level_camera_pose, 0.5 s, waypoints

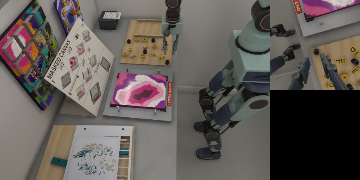R 142 696 807, 1 100 0, -99 1 14, 32. Base. Camera 799, -5 78 62, 100 6 0
R535674452501600500401501514032 B500500500

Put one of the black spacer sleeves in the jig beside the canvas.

R534691452500600500401500513032
